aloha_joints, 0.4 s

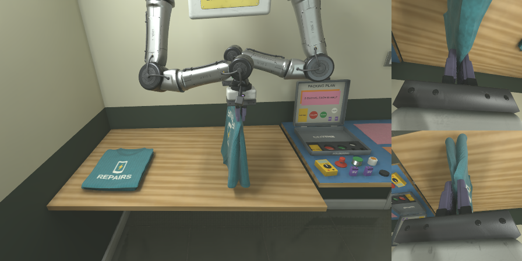R joints 20 12 -69 108 23 -103 -106, 284 20 1159, 1 0 -100, -1 -100 0, 7. L joints 15 20 -102 128 10 -105 104, 50 22 1160, 0 0 -100, -1 -100 0, 7. Torso joints 773. Base. Camera 1034 -102 1497, -89 -5 -46, -2 100 -6
[0.253, 0.353, -1.788, 2.231, 0.176, -1.835, 1.815, 0.07, 0.346, 0.216, -1.198, 1.893, 0.406, -1.799, -1.859, 0.08, 0.773, 0.000, 0.000, 0.000]

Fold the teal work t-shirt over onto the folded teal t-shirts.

[0.487, 0.276, -2.005, 2.228, 0.337, -1.766, 2.069, 0.05, 0.349, 0.219, -1.194, 1.894, 0.411, -1.800, -1.861, 0.04, 0.773, 0.000, 0.000, 0.000]
